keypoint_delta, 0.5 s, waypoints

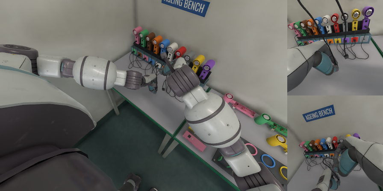R 109 451 477, -45 71 55, 77 0 63, 0, tips 25 47 133, 30 63 135, 9 56 78. L 75 650 490, 33 94 -7, -29 3 -96, 0, tips 21 -45 153, 25 -67 155, 8 -54 85. Base. Camera 743, 0 82 57, 100 0 0

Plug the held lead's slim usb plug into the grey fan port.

R567546477472500462470500476t501510495i500491494m500500500 L567470491415513540430512532t503484495i502515494m501499494 B500500500
